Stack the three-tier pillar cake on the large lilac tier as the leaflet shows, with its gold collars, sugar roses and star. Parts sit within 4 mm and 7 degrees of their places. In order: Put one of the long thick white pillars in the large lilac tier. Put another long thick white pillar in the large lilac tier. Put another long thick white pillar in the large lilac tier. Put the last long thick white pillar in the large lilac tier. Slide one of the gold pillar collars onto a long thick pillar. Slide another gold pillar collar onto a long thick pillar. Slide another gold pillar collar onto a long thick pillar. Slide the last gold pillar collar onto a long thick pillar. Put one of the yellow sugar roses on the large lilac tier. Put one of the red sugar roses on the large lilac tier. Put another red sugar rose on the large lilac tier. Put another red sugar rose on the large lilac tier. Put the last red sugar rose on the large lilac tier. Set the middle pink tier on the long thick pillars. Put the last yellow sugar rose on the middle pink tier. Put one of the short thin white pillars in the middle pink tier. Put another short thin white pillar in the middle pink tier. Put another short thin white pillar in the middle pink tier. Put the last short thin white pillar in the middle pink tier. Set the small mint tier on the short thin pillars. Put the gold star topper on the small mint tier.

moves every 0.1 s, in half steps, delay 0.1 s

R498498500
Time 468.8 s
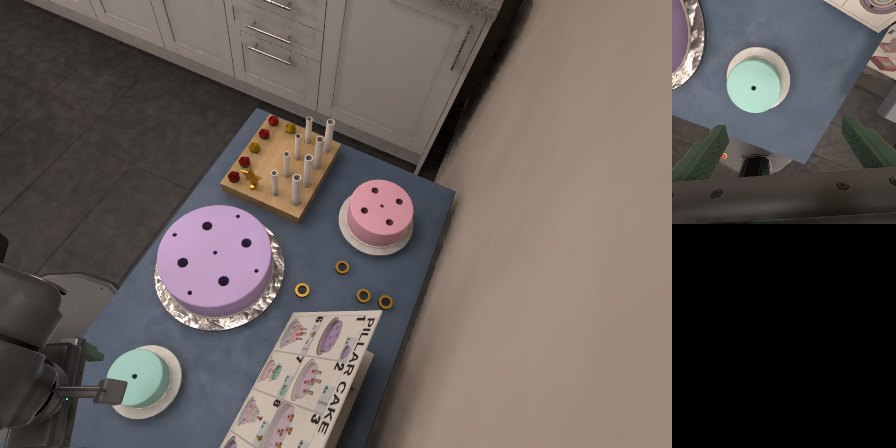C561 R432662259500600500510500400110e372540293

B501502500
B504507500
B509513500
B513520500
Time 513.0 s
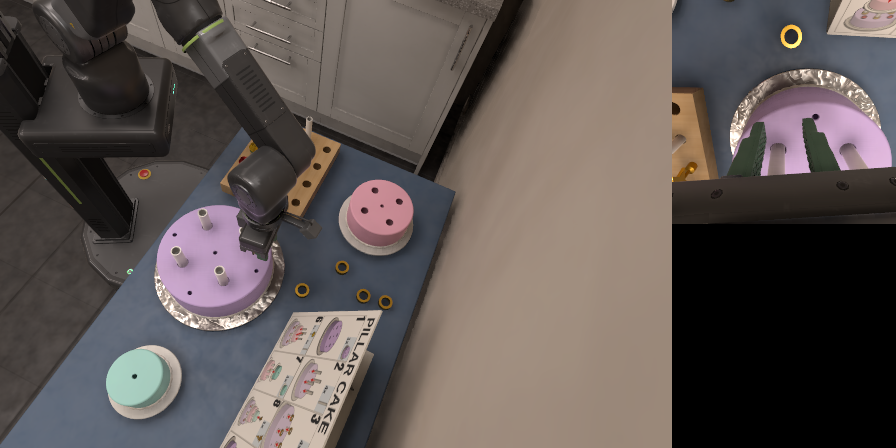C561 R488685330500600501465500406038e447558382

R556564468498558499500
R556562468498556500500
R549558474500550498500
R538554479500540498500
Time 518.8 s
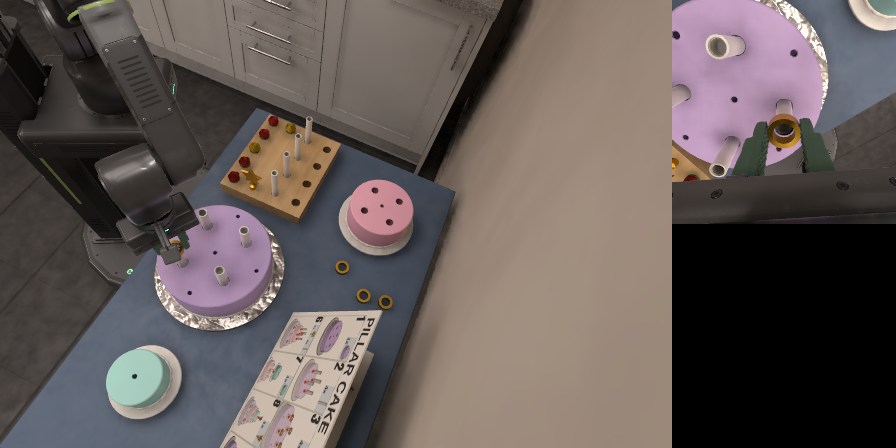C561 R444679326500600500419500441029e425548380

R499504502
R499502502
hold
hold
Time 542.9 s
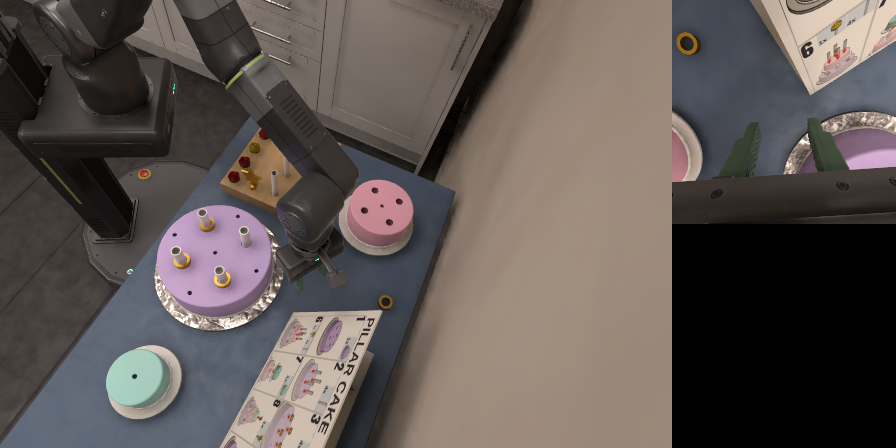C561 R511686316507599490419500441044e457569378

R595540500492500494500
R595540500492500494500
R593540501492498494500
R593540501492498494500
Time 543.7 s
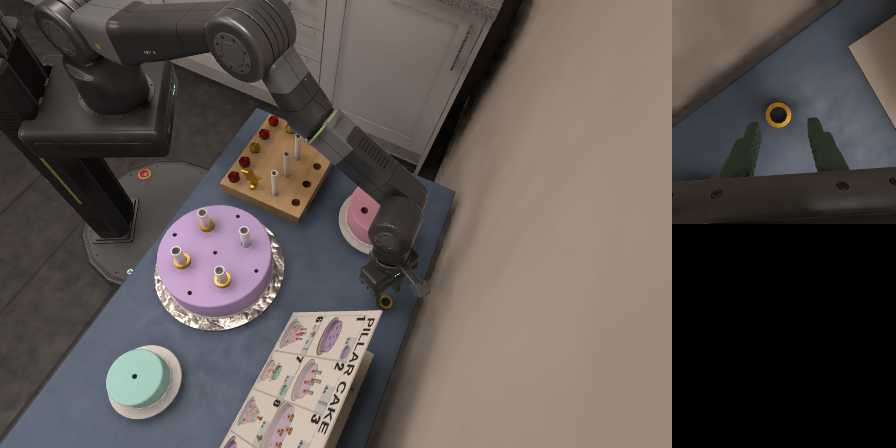C561 R550705316513597481419500441044e479600379

R500516500
hold
hold
R496498501
hold
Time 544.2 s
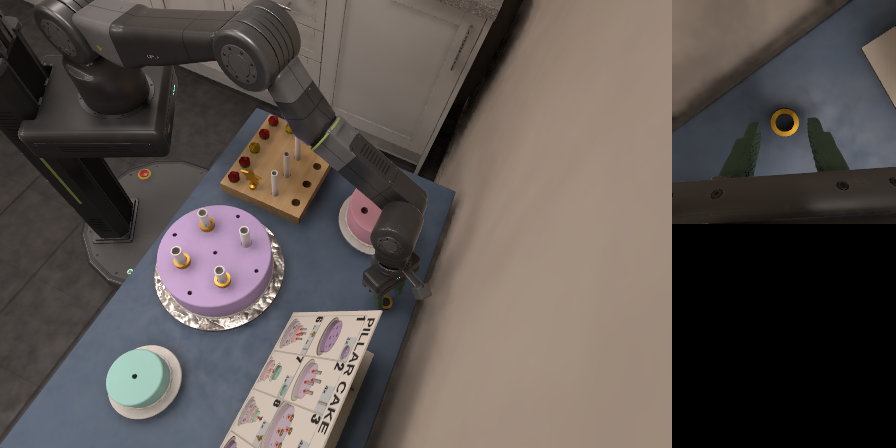C561 R551708316514597480419500441044e481604379

R498504500
R500512500
R498522500
R498528500
R498524500
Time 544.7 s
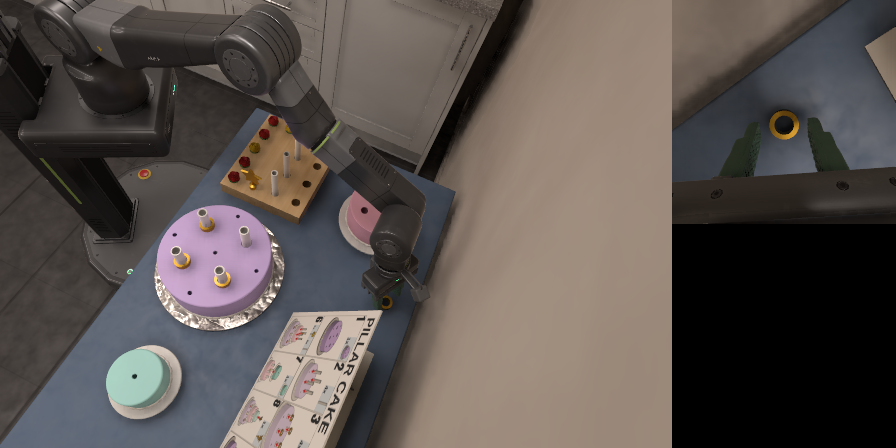C561 R551712316514597480419500441044e482607378

R499516502
hold
hold
R498496500500500498476
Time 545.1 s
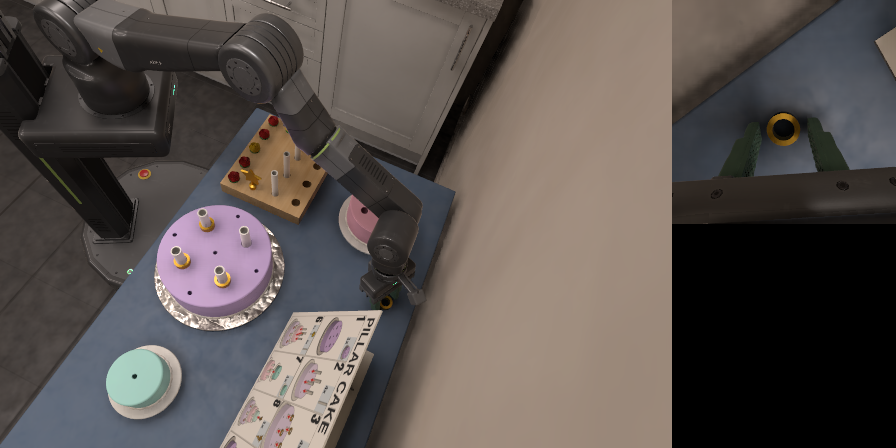C561 R551716316514597480419500441044e483609378

hold
R498498500500500500500
hold
hold
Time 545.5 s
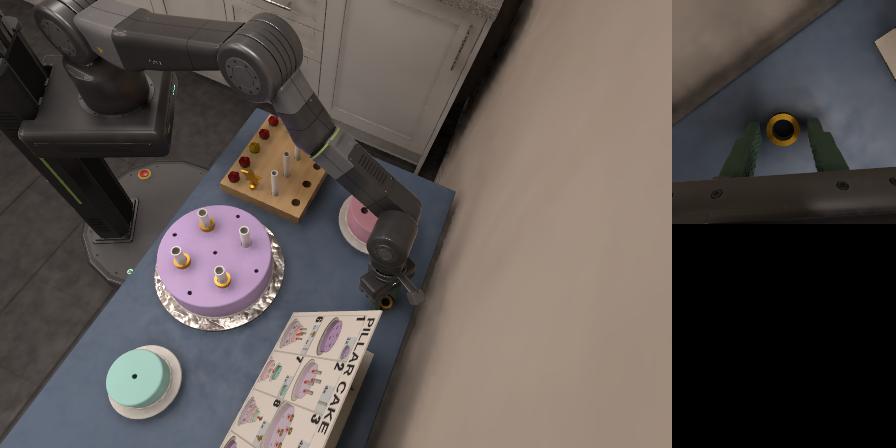C561 R551716316514597480419500441044e482609378

hold
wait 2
R499482502
R493466504
R475446508
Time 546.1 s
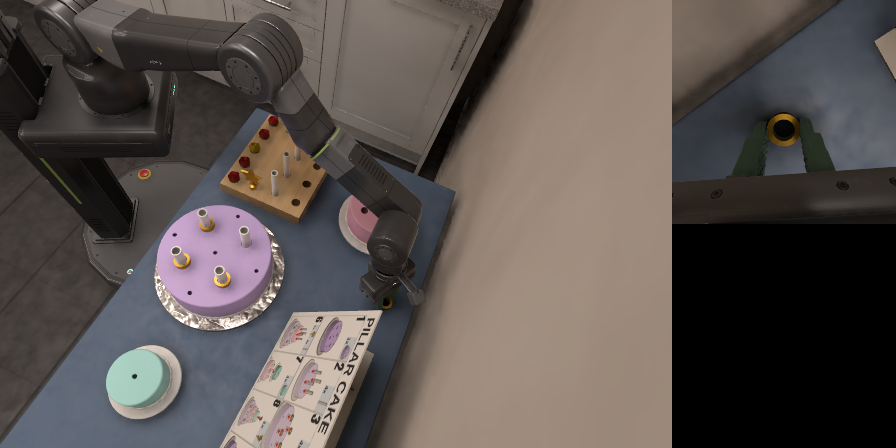C561 R551715316514597480419500441029e482608378

R454434513
R433436520
R416452526
R408460528
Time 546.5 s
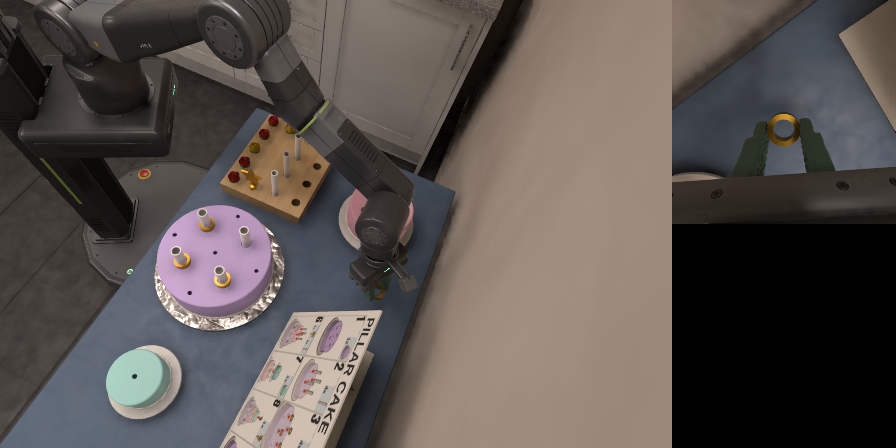C561 R542702318515597480419500441029e476592380

R406460528
R406460528
R408462528
R408462528
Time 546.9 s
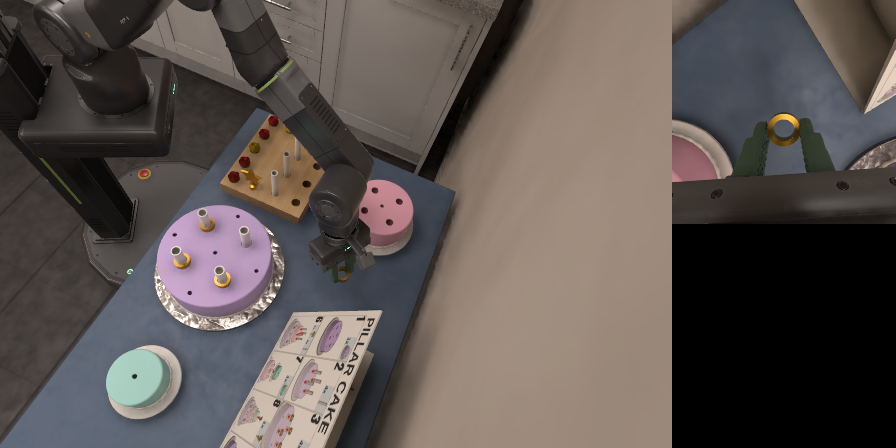C561 R522694324515597480419500441029e465573383

R408460528
R406460528
R406462528
R408462528
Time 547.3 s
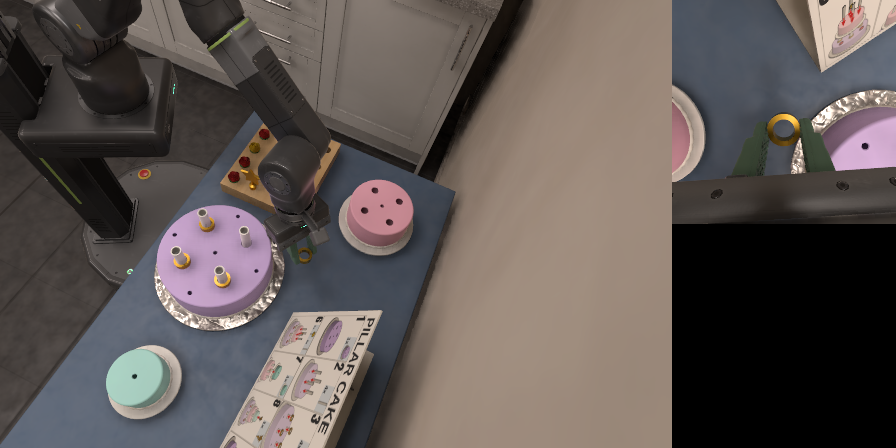C561 R502685330515597480419500441029e452559387

R408462528
R412462527
R420468525
R443488518
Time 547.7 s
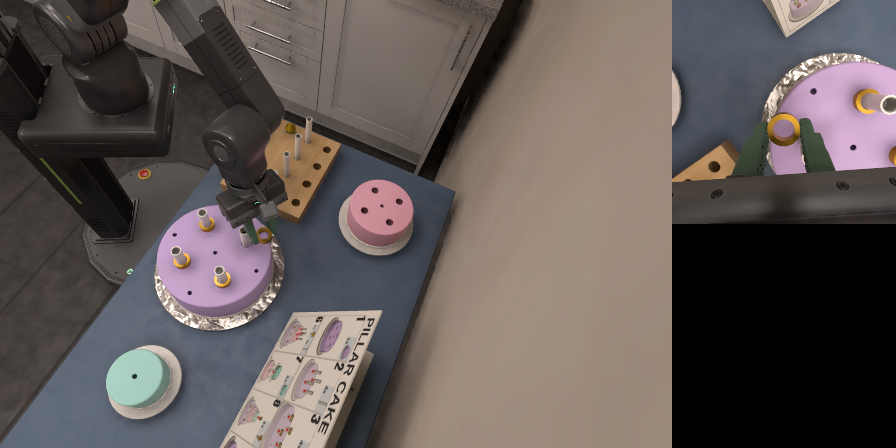C561 R482677336515597480419500441029e438548393

R469506509
R489510505
hold
hold
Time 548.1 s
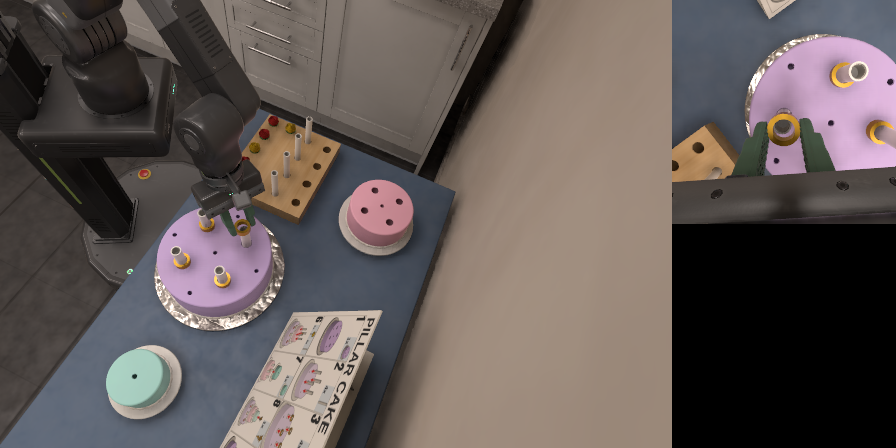C561 R474677338514597480419500441029e434545394

R499498502
hold
R500502502
R501504504
R501506504
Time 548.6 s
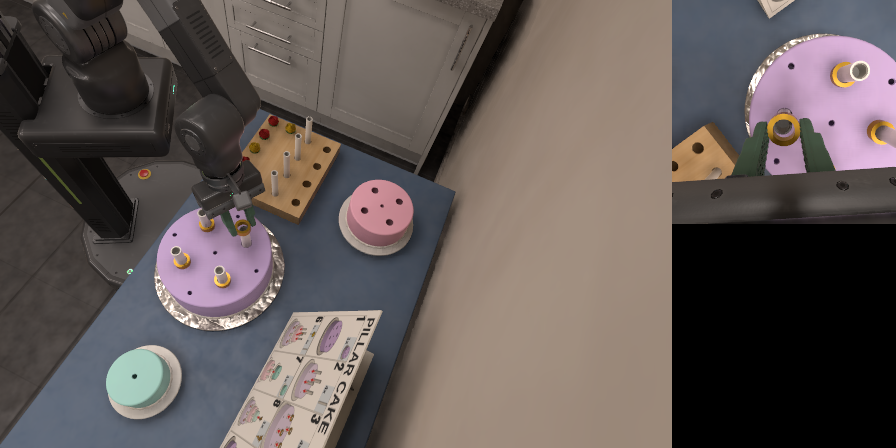C561 R474678338514597480419500441029e434545394

R499506502
R499506502
R499506502
hold
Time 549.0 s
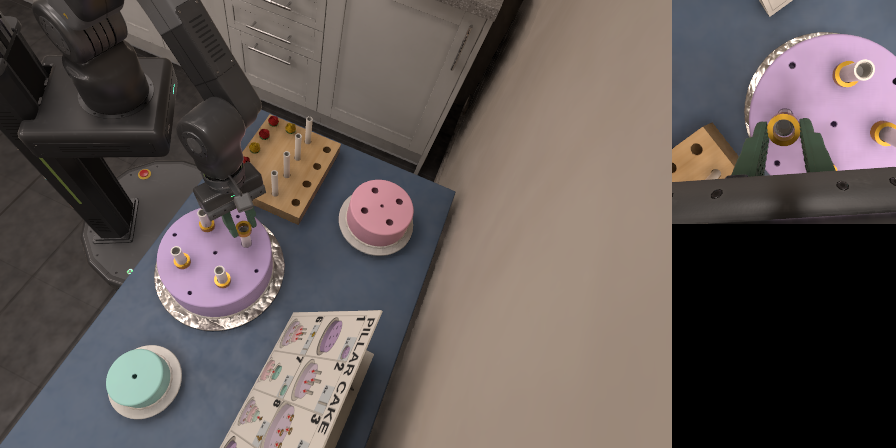C561 R474679339514597480419500441029e435546393

hold
hold
R498512500
R498528500
R500544502
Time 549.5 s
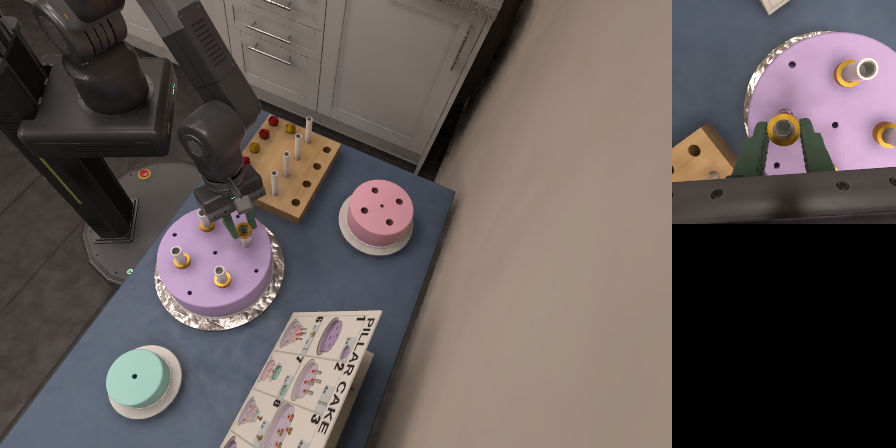C561 R474682339514597480419500441029e436547392

R500552502
R499544502
R499528502
R499512502
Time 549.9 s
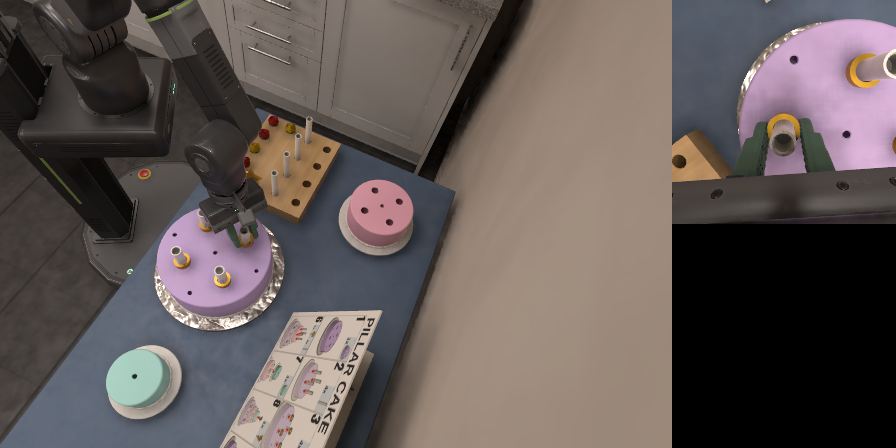C561 R474691339514597481419500441029e443553387

hold
hold
R498498500500500500516
hold
hold
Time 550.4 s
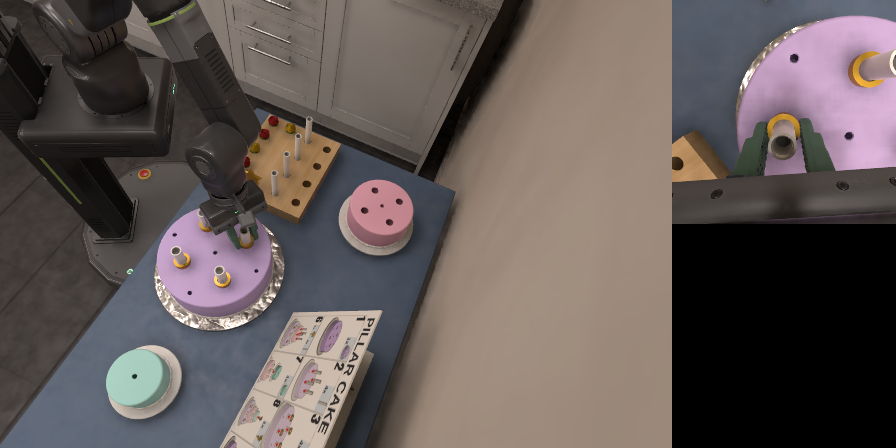C561 R474693339514597481419500441029e444554386

R499498502
hold
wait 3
R499482502
R499460502
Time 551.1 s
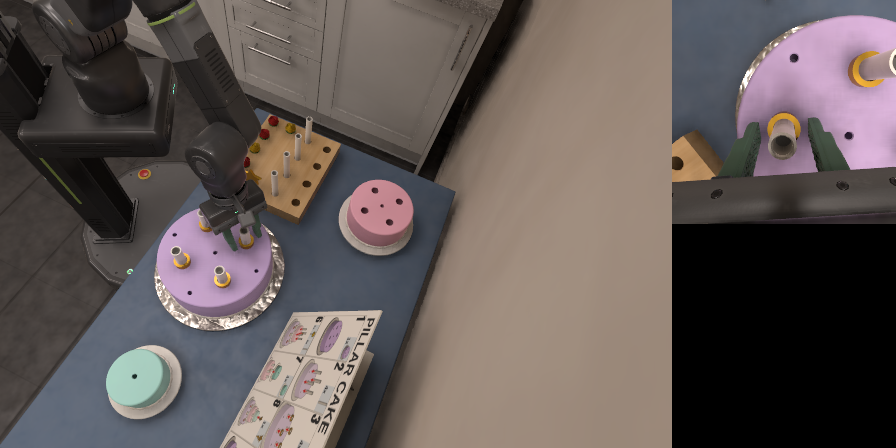C561 R474693339514597481419500441045e444554387

R499430502
R497410507
R496418536502500501500
R496442569505500505500
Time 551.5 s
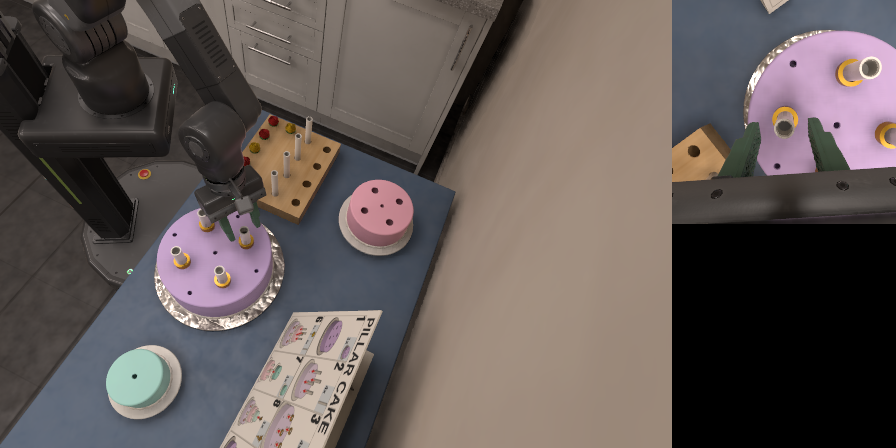C561 R474679339514597480419500441045e435546394

R495478594508500506500
R493508609510500506500
R494520612510500506500
R494520614510500506496
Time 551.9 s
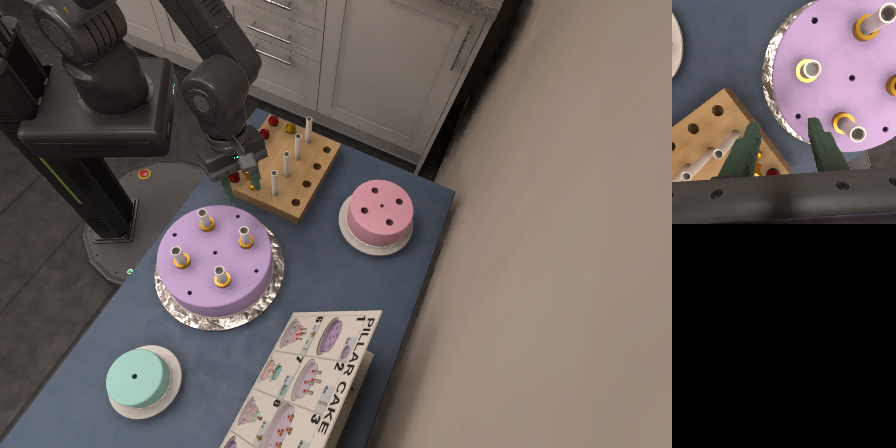C561 R473673358511598485419500441045e429540405

R492522615510500508500
R492522615510500508500
R492522615512500505506
R492522613512500505500
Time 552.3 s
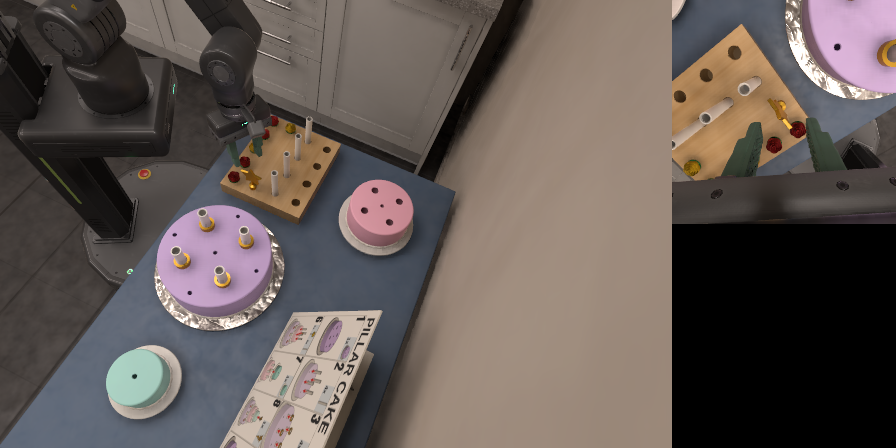C561 R472677383505600492419499441041e431539415

R493524609510500506500
R495528600510500506500
R497534566
R499534529504500501503
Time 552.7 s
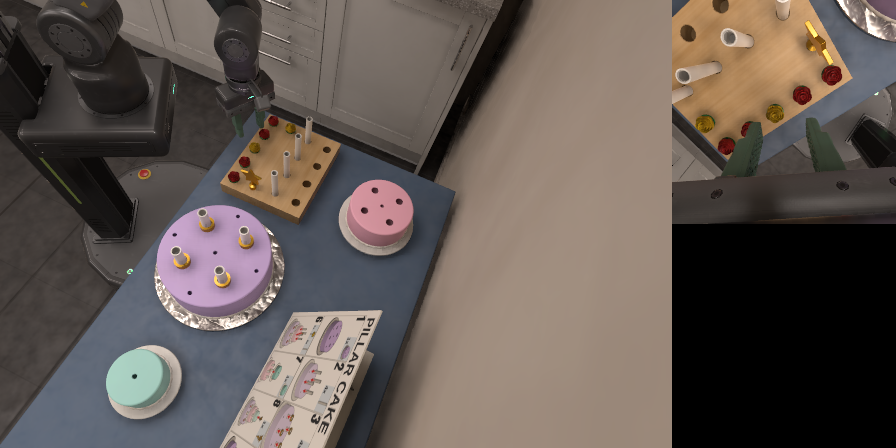C561 R470682406501600498419499441041e435540425

R498522509
R499508502502500500496
hold
hold
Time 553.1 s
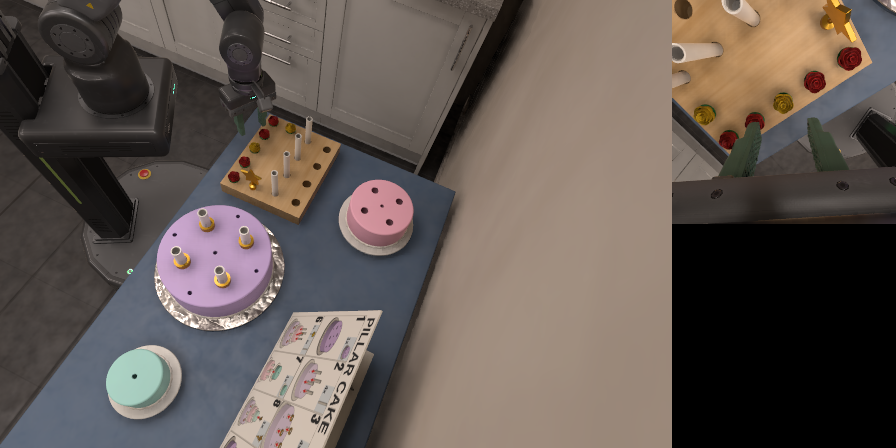C561 R470687410500600500419500441044e440543426

R498498500500500500506
hold
hold
hold
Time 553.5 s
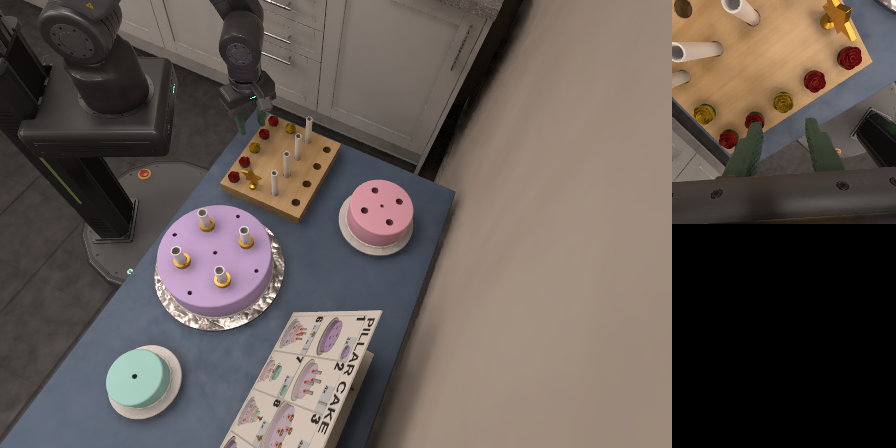C561 R470687410500600500419500441040e440543426

hold
hold
hold
R500500498
R500502498
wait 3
R500504500
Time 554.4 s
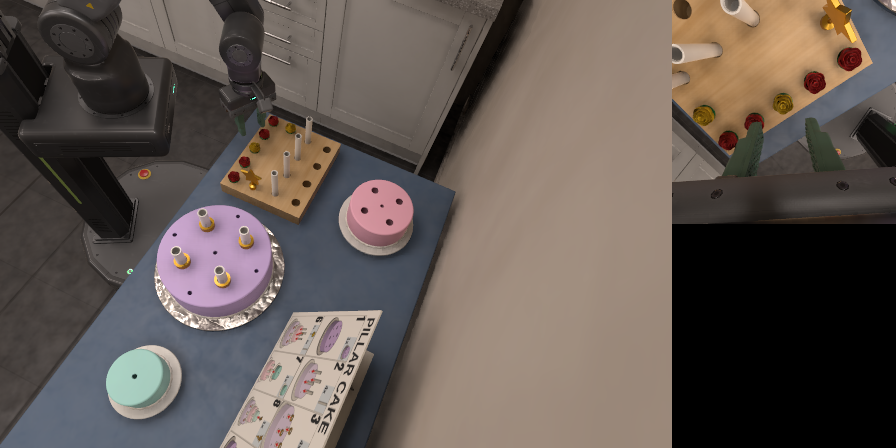C561 R470688410500600500419500441040e440543426

R500518500e500518500
R498532500e496534501
R498540500e496542501
R498536500e496540501
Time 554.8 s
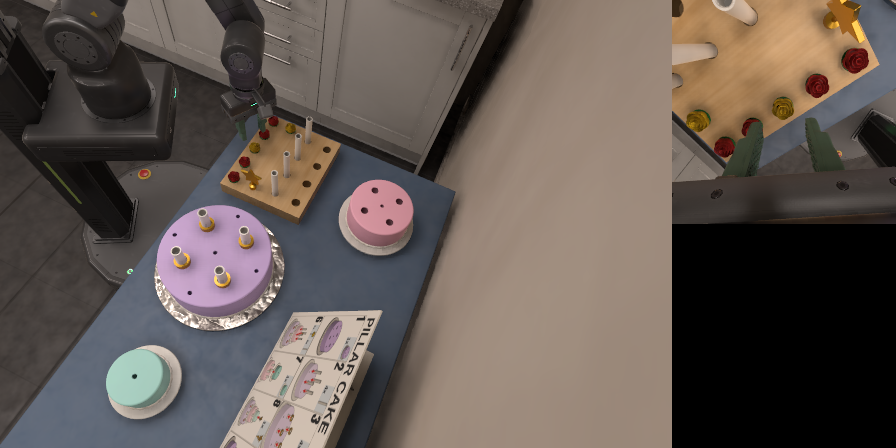C561 R470693410500600500419500441040e441547426

R500526500e496528501
hold
hold
R498500500
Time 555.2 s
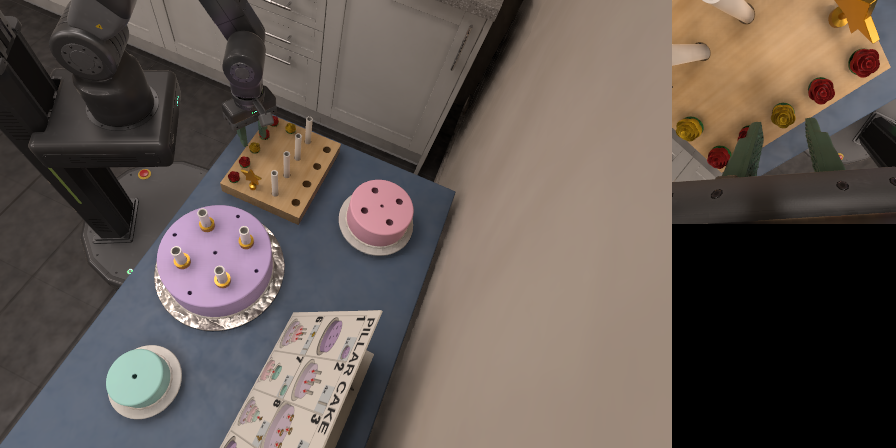C561 R470697410500600500419500441040e440553426

hold
hold
R500508500
R500520500
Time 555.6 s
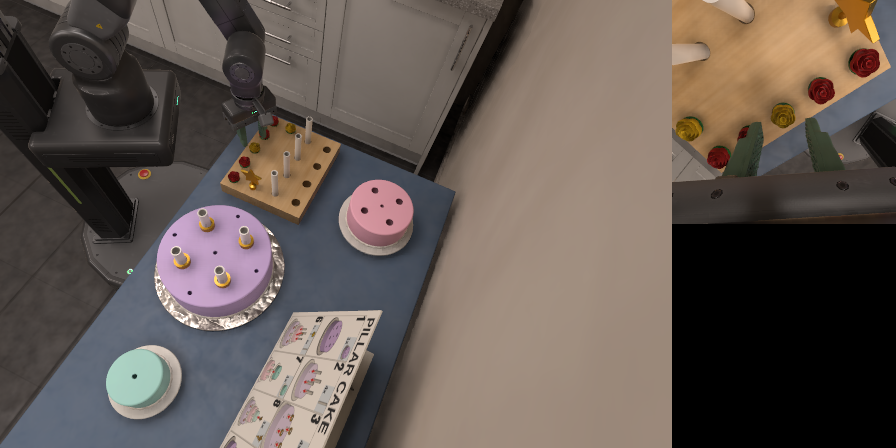C561 R470698410500600500419500441040e440553426

R500532500
R498540500
R498534500
R500522500
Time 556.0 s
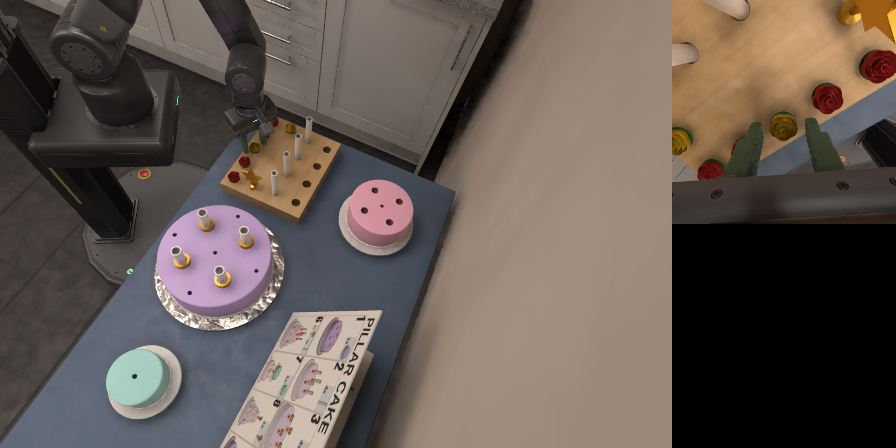C561 R470705410500600500419500441040e448557426

hold
R498502500
hold
R498500500500500500482
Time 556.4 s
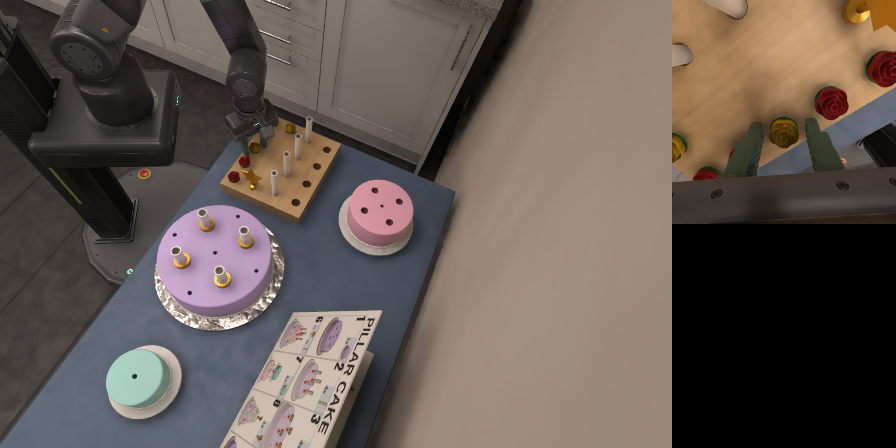C561 R471707410500600500419500441040e451559426

hold
hold
hold
hold
hold
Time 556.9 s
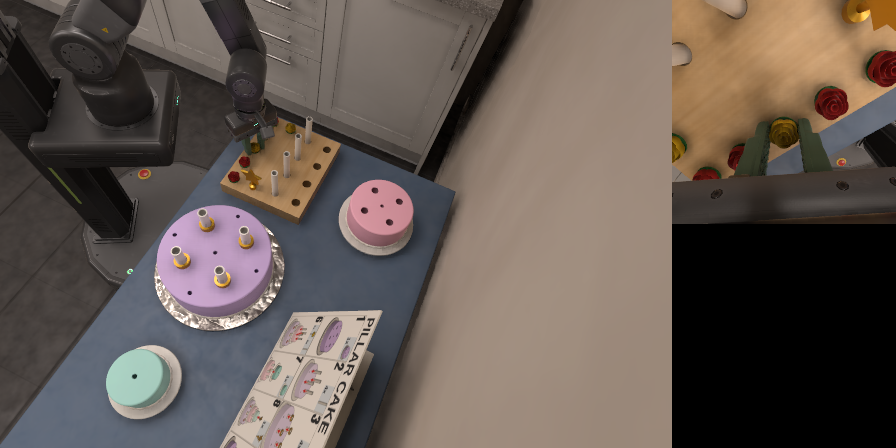C561 R471707410500600500419500441026e452560426

R498498500500500500494
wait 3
R500486500
R500466500
R498438499
R497418495
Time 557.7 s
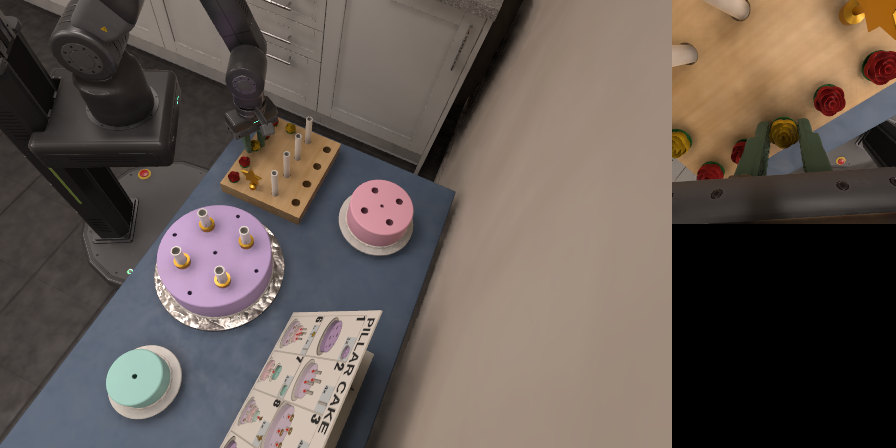C561 R471704410500600500419500441026e448557426

R496408482
R494408466
R491422445
R488440425
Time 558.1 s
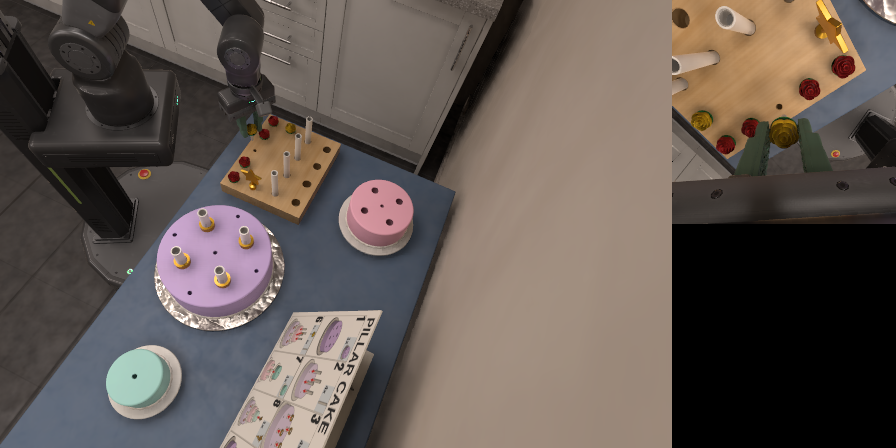C561 R470685406500600500419500441026e426547424

R487464409
R485482401
R484492399
R484494399
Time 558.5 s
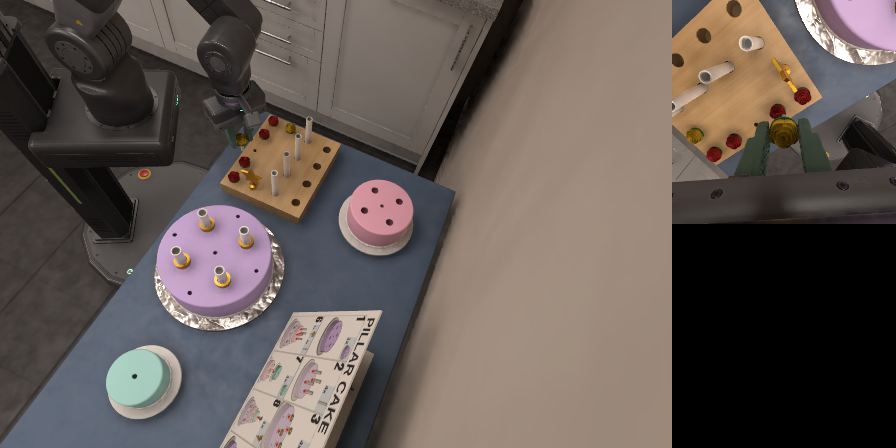C561 R467675387500600501419501441026e418545418

R484496397
R484498397
R484500397
R484498397
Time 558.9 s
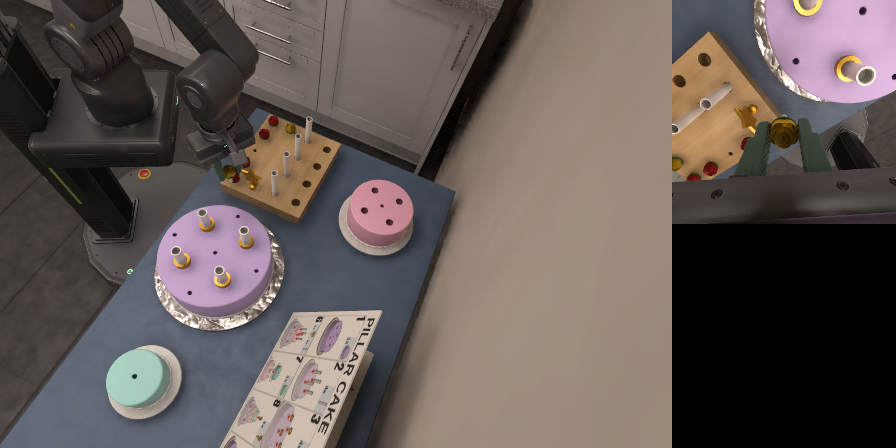C561 R464674365500600501419501441026e421547409

R484498399
R485502401
R487520411
R489538429
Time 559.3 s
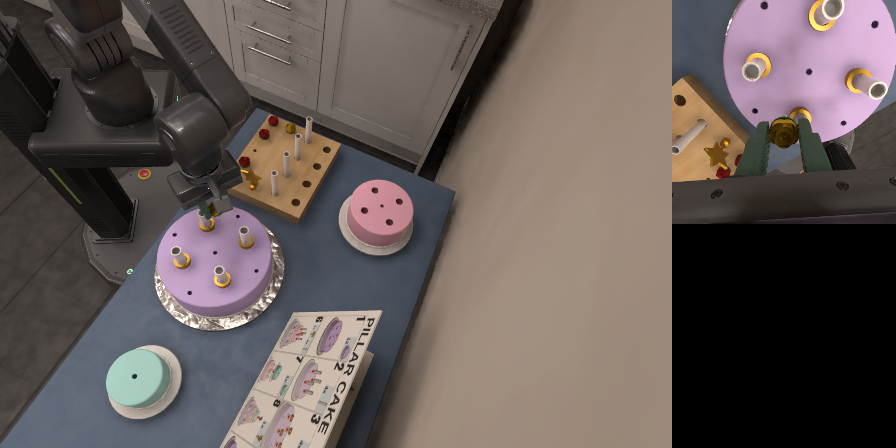C561 R460674342500600501419501441026e424550397

R494542458
R497536486
R498518500
R499506502
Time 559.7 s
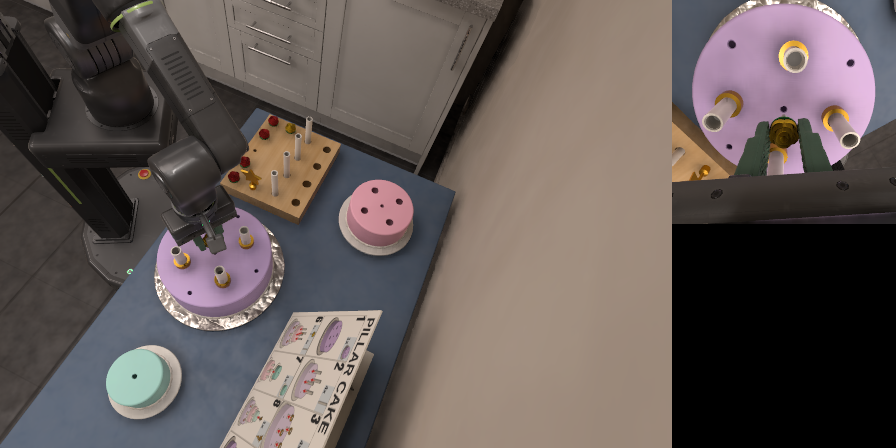C561 R459682332500600500419500441026e428555387

hold
hold
R500506502
R500516502
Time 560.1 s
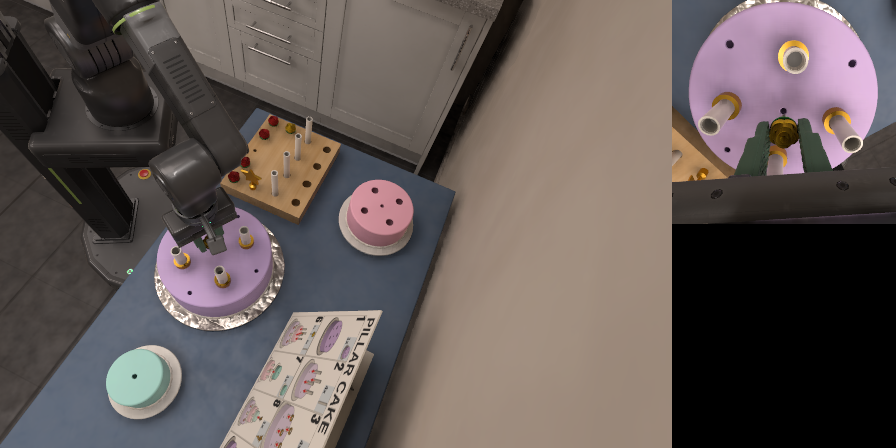C561 R459683332500600500419500441026e429556387

R500522502
R499524502
R499526502
R499526502
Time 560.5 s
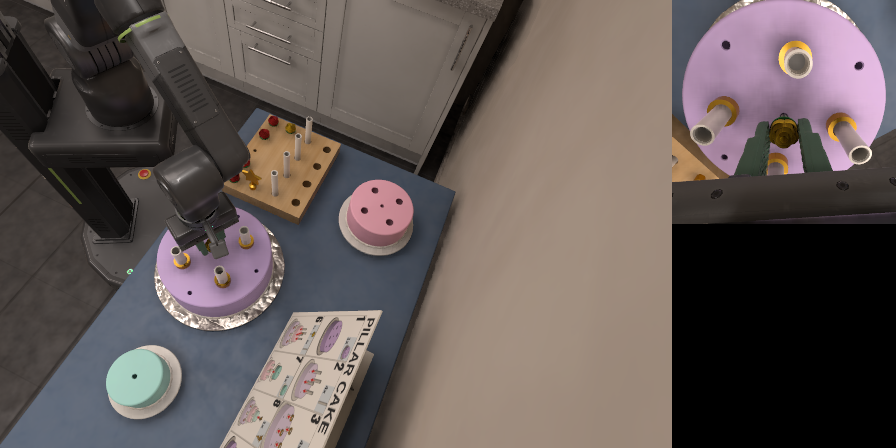C561 R459687332500600500419500441026e431558385

R499522502
R499518502
hold
R500502500
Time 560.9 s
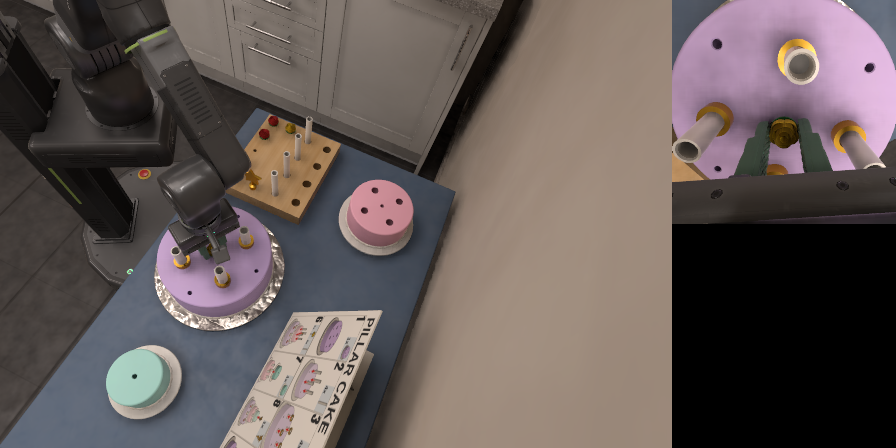C561 R459693332500600500419500441026e434560382

hold
hold
R499498502500500500515
R499498502500500500514
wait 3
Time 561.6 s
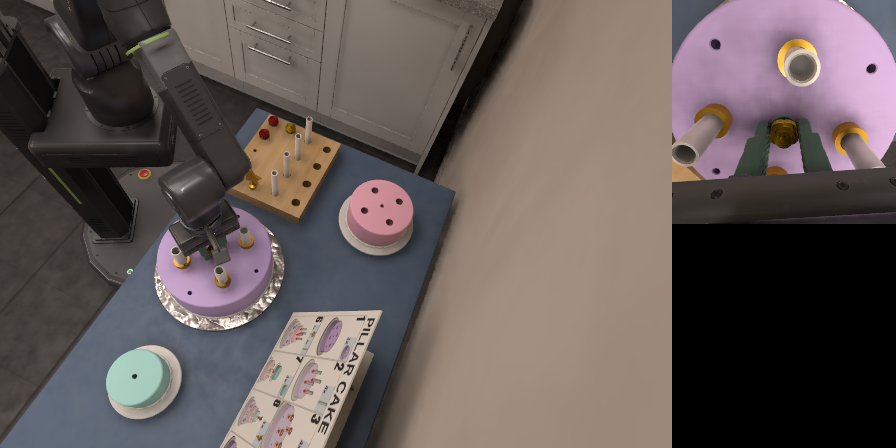C561 R459693332500600500419500441026e434560382

hold
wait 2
R500482502
R499460502
R499430506
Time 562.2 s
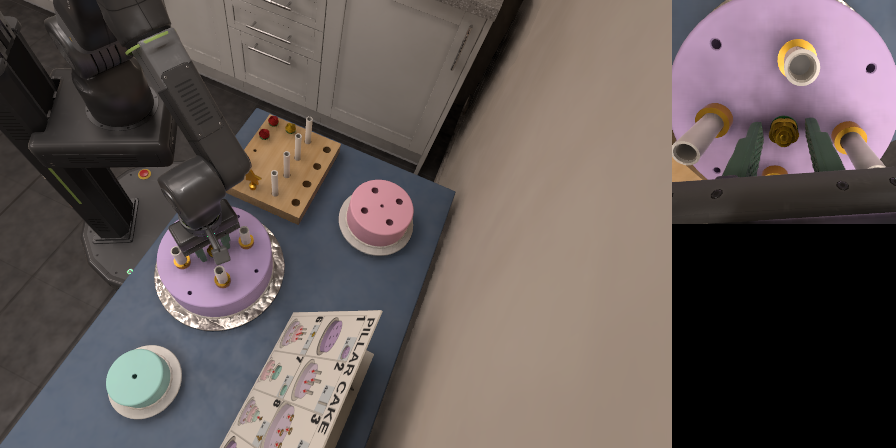C561 R459692332500600500419500441040e433560383

R499412515
R499428549
R500456588
R503474608
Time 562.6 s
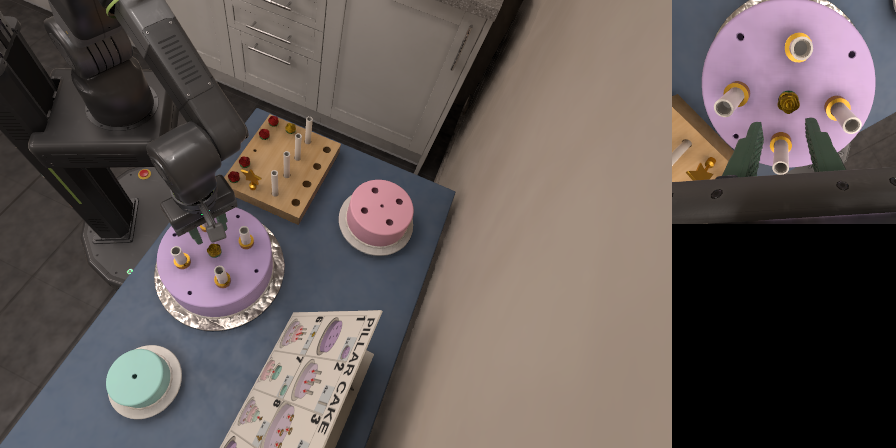C561 R459676337500600500419500441040e425552393

R501484611
R501488611
R502490613
R502496613
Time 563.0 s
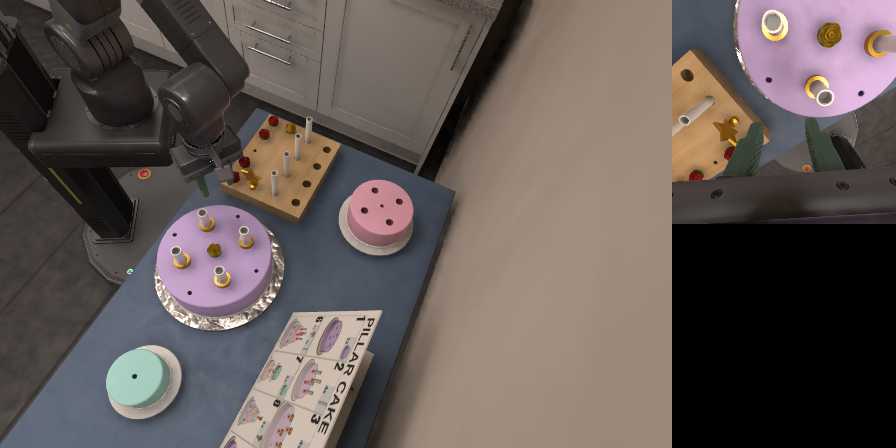C561 R460672360500600500419500441040e418546408

R503508608
R502542588
R500576562
R501598531
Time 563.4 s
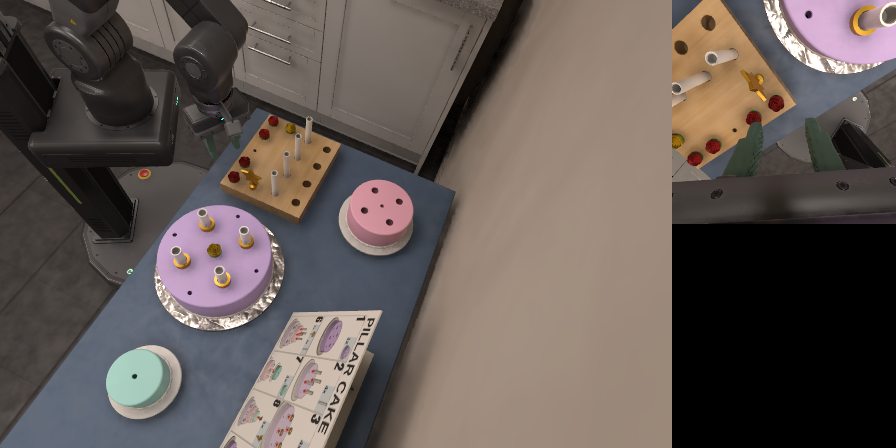C561 R460675383500600499419500441040e415544418

R500600510
R499578502
R498548500
R498522500
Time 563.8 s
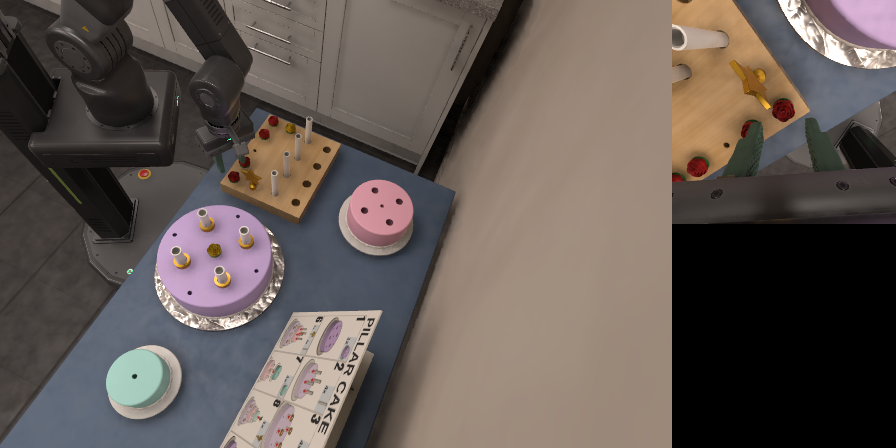C561 R461695387499600500419500441040e435551412

hold
hold
hold
R500508502
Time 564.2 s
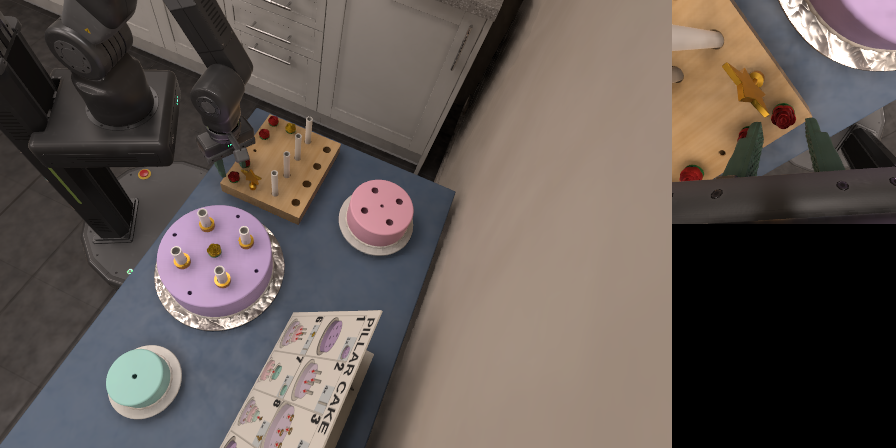C561 R461698387500600500419500441040e438553411

R500518502
R500530500
R498538500
R498532500
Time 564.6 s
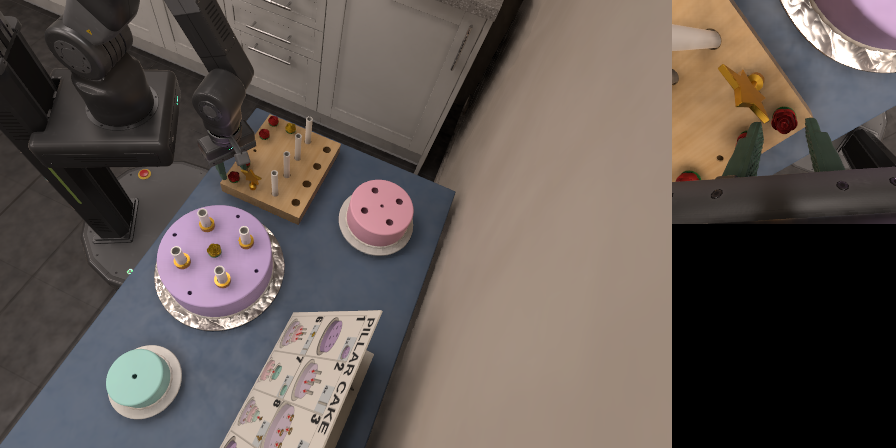C561 R461702387500600500419500441040e442555410

R498520500
R498510500
hold
hold
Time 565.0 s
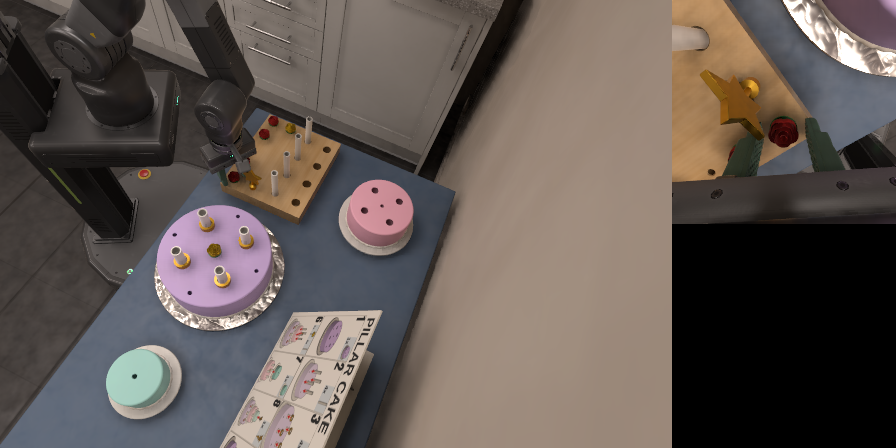C561 R461707387500600500419500441040e448559408

R500498502500500500482
hold
hold
hold
hold
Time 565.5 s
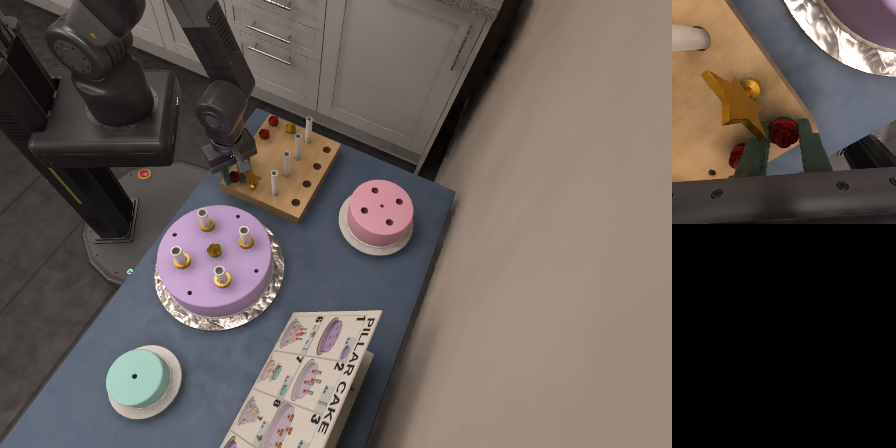C561 R461707387500600500419500441026e448559408

hold
R498500500500500500494
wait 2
R498484500
R498466500
R498438500
R500416498
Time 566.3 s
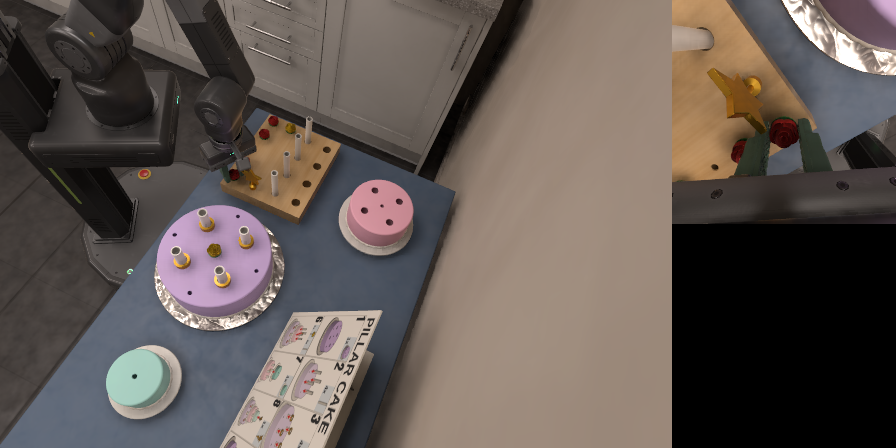C561 R461704387500600500419500441026e444557409

R498402490
R495402481
R494406464
R492414450
